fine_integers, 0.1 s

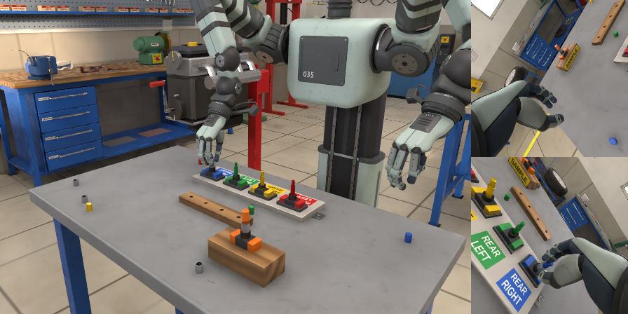R 407 -143 63, -1 0 -100, 99 15 -1, 18, tips 12 24 104, 20 55 105, 5 55 105, -8 33 55. L 433 349 152, -1 0 -100, -96 26 1, 22, tips 12 -22 105, 20 -56 105, 5 -56 105, -9 -34 55. Base. Camera 1074 538 411, -70 -63 -34, -67 74 0
40740,-14347,6252,-20476,-23764,65,1830,1229,2397,10399,1982,5494,10520,539,5482,10499,-806,3345,5505,43315,34890,15226,19028,-24890,-22,2180,1248,-2183,10467,2029,-5642,10508,547,-5604,10471,-854,-3397,5521,0,0,0

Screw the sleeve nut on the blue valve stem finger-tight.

40688,-14492,6195,-16852,-26455,82,1837,1241,2385,10399,1981,5500,10518,541,5461,10498,-804,3345,5515,43278,34807,15273,19041,-24900,-42,2138,1264,-2184,10472,2027,-5648,10506,543,-5549,10464,-854,-3427,5495,3,1,0
